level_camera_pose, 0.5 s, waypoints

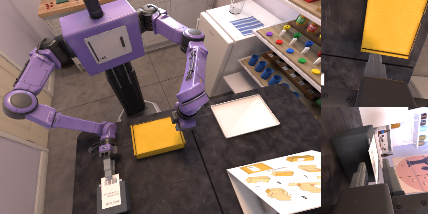R -268 681 79, 22 7 -97, 1 -100 -7, 30. L 37 568 241, -14 99 -3, -22 -1 98, 0. Base. Camera 760, -6 85 52, 100 7 0
R433670270522507403501400493030 L509642310486599497478499598000 B500500500

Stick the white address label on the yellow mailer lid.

R433671268522507403501400493025 L509642310486599497478500597000
